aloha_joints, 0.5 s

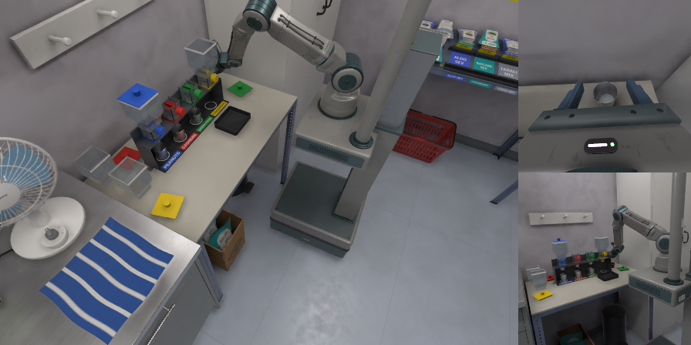R joints -17 55 -29 104 -18 -39 35, 754 -39 98, 86 0 -50, 0 -100 0, 80. Torso joints 549. Base. Camera -49 995 940, 26 -54 -80, -90 -43 0
[-0.303, 0.967, -0.501, 1.809, -0.315, -0.674, 0.605, 0.73, 0.549, 0.000, 0.000, 0.000]

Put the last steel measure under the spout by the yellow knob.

[-0.291, 1.085, -0.482, 1.718, -0.246, -0.689, 0.588, 0.73, 0.549, 0.000, 0.000, 0.000]
